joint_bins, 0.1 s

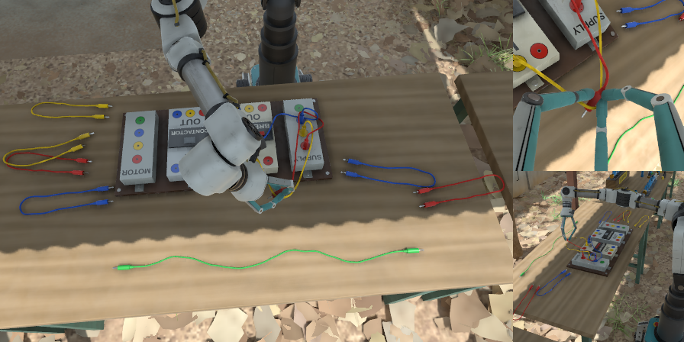R joints 97 16 -83 38 115 -93 -1, 750 -87 101, -16 48 -86, 91 42 6, 7, tips 0 -13 199, 9 6 197, -2 6 197. Torso joints 278. Base. Camera 1069 -156 876, -44 2 -90, 8 100 -2

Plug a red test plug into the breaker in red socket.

127 127 120 137 118 133 137 0 128 128 128 128 128 128 128 128 128 128 128 128 128
